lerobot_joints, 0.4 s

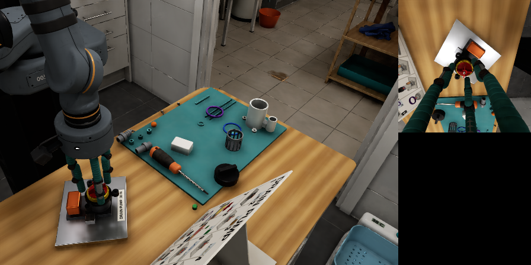R joints 53 -62 30 131 -5 22 -126, 434 -79 82, 0 0 -100, -76 -65 0, 50. Torso joints 779. Base. Camera 883 -309 672, -47 60 -65, 74 67 8
{"j1.pos": 52.9, "j2.pos": -62.3, "j3.pos": 30.0, "j4.pos": 131.1, "j5.pos": -5.4, "j6.pos": 21.6, "j7.pos": -126.3, "grip.pos": 39, "t1.pos": 778.5, "forward.pos": 0.0, "left.pos": 0.0, "turn_left.pos": 0.0}

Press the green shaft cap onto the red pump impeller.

{"j1.pos": 51.1, "j2.pos": -60.0, "j3.pos": 22.8, "j4.pos": 129.3, "j5.pos": -7.3, "j6.pos": 32.3, "j7.pos": -127.2, "grip.pos": 17, "t1.pos": 778.5, "forward.pos": 0.0, "left.pos": -0.2, "turn_left.pos": 0.0}
